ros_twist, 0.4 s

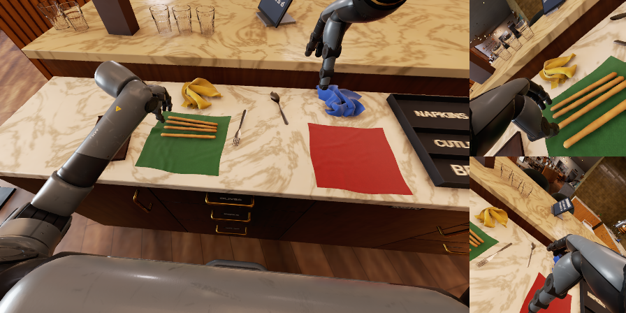R 504 -135 317, 0 0 -100, 100 0 0, 96, tips 17 -13 122, 29 106 123, 6 107 125, -18 107 121. L 593 292 72, 0 0 -100, -100 0 0, 40, tips 17 -19 124, 26 -75 125, 6 -75 125, -15 -75 121. Base. Head 5 56. Camera 121 6 529, 56 5 -83, 8 -100 0

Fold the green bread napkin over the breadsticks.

right_twist: {linear: {x: 0.000, y: 0.000, z: 0.000}, angular: {x: 0.00, y: 0.00, z: 0.00}}
right_gripper: {position: 0.096}
right_thumb: {thumb_x: 0.000, thumb_y: 0.000, thumb_z: 0.000}
right_index: {index_x: 0.000, index_y: 0.000, index_z: 0.000}
right_middle: {middle_x: 0.000, middle_y: 0.000, middle_z: 0.000}
right_ring: {ring_x: 0.000, ring_y: 0.000, ring_z: 0.000}
left_twist: {linear: {x: 0.017, y: 0.028, z: 0.000}, angular: {x: -0.01, y: 0.01, z: 0.02}}
left_gripper: {position: 0.040}
left_thumb: {thumb_x: 0.000, thumb_y: 0.000, thumb_z: 0.000}
left_index: {index_x: 0.000, index_y: 0.000, index_z: 0.000}
left_middle: {middle_x: 0.000, middle_y: 0.000, middle_z: 0.000}
left_ring: {ring_x: 0.000, ring_y: 0.000, ring_z: 0.000}
cmd_vel: {linear: {x: 0.000, y: 0.000}, angular: {z: 0.000}}
head: {pan: 0.00, tilt: 0.00}
